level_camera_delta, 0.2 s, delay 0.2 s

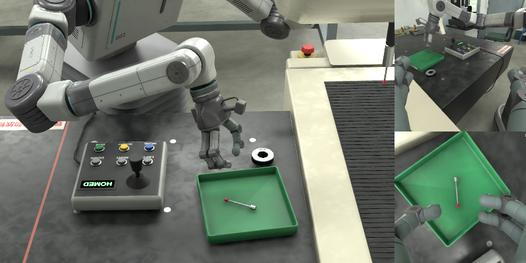R 41 852 1055, 31 89 -32, -47 -15 -87, 45, tips 0 -32 130, 12 30 131, -12 30 131. L 236 719 1527, -73 15 -67, -67 7 74, 126, tips 0 75 145, 12 -74 147, -12 -74 147. Camera 965, -2 59 81, 100 4 0

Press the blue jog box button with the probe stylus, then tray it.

R485474515489499488501t500500500i500500500m500501500 L500500500500500500500
